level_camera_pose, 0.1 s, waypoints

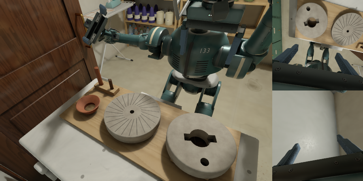R -158 172 541, 22 -48 -85, 55 -66 51, 110. L 171 224 378, 0 100 0, -85 0 53, 110. Base. Camera 588, -5 67 74, 100 8 0
R461543385522452415555434551110 L543556344500600500415500553110 B500500500

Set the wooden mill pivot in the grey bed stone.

R462543380520455413529418549110
